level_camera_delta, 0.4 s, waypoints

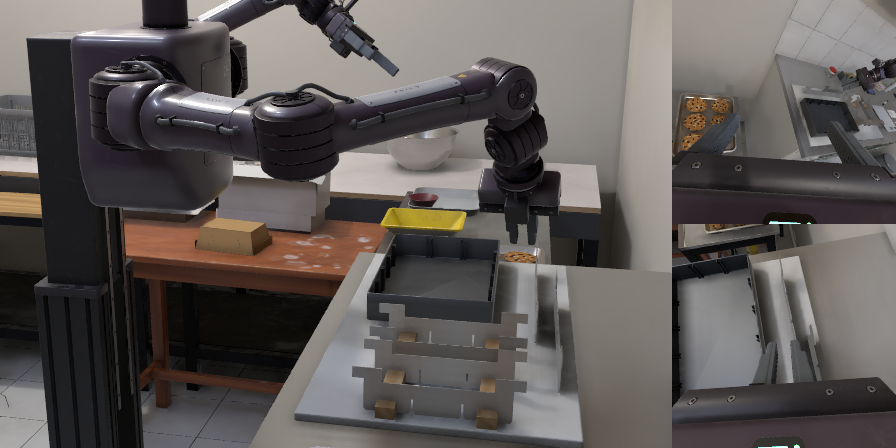R 281 417 1337, 20 82 53, 95 -3 -31, 16. L 92 231 1926, 64 50 -58, -44 -38 -81, 110. Base. Camera 554, 0 29 96, 100 0 0

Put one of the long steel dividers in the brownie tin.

R533543528501487504500 L499499499500500500500 B500500500
